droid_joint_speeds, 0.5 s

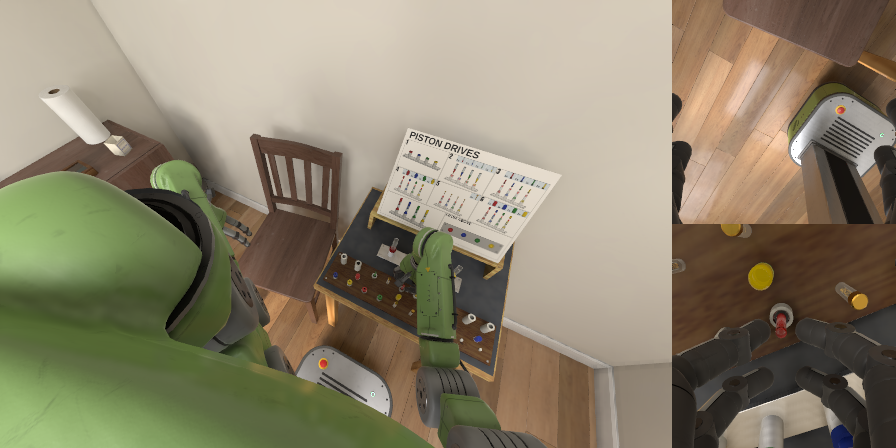R joints -23 8 8 88 133 130 88, 457 -40 41, 0 0 -100, 39 92 0, 16, tips 18 -16 147, 18 16 147, -18 16 146, -18 -15 147. L joints 60 -36 88 59 57 -143 117, 259 504 185, 0 0 -100, 51 -86 0, 126, tips 18 74 147, 18 -74 147, -18 -74 147, -18 74 147. Torso joints 756. Base. Camera 94 35 822, 49 26 -84, 47 -88 0

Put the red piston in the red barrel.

[0.00, -0.01, -0.01, 0.00, 0.02, -0.03, 0.01, 0.98, 0.000, 0.014, 0.000, 0.000, -0.016, 0.000, 0.000, -0.013, -0.001, 0.000, 0.016, 0.000, 0.00, 0.00, 0.00, 0.00, 0.00, 0.00, 0.00, 0.00, 0.000, 0.000, 0.000, 0.000, 0.000, 0.000, 0.000, 0.000, 0.000, 0.000, 0.000, 0.000, 0.000, 0.000, 0.000, 0.000]
